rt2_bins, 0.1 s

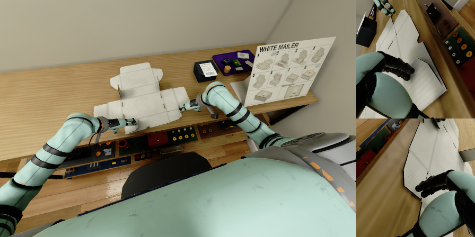R 381 -190 883, 21 -17 -96, 33 94 -10, 81, tips 13 -11 103, 18 89 104, 4 90 105. L 388 151 870, 22 2 -98, -19 98 -2, 81, tips 13 11 103, 16 -90 104, 2 -88 105. Base. Head -17 58. Camera 87 -19 1416, 44 -16 -88, -30 -95 2

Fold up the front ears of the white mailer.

0 128 126 128 128 128 128 0 128 128 128 128 128 128 128 128 128 128 128 128 128 127 128 0 128 128 128 129 130 128 129 127 127 128 128 128 128 128
